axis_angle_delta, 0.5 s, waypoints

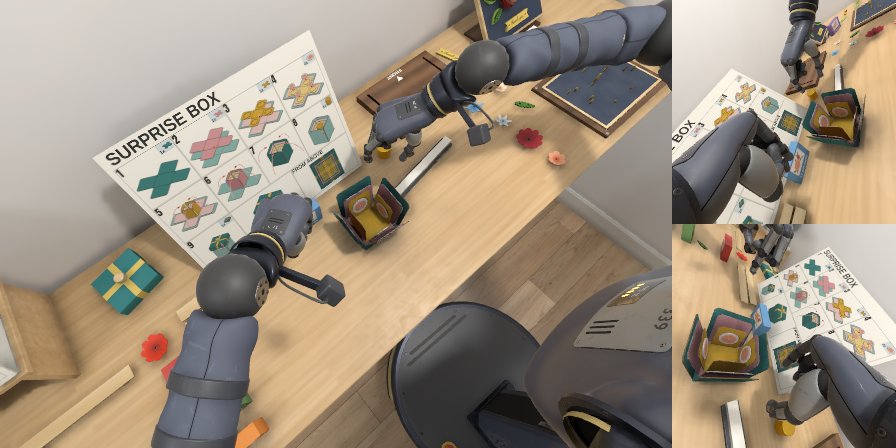R 523 -8 117, 9 9 -99, 51 85 12, 35, tips 15 12 124, 15 81 125, 7 44 74, -10 40 66, -22 39 59. L 480 210 150, 14 -17 -97, -62 75 -22, 0, tips 21 -44 81, 18 -48 125, 6 -43 75, -10 -40 66, -23 -39 60. Base. Camera 255 275 653, 36 -20 -91, -60 -80 -6

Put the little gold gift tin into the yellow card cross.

right position: 5.3 -4.5 -0.6; rotation: -0.10 -0.10 -0.99 28.8; gripper: 3.4; thumb: 0.0 0.0 0.0; index: -0.1 0.0 0.0; middle: 0.0 0.0 0.0; ring: 0.0 0.0 0.0; little: 0.0 0.0 -0.1
left position: 0.9 0.9 -0.3; rotation: -0.05 -0.07 -1.00 6.0; thumb: 0.0 0.0 0.0; index: 0.0 0.0 0.0; middle: 0.0 0.0 0.0; ring: 0.0 0.0 0.0; little: 0.0 0.1 0.0
base: 0.0 0.0 0.0
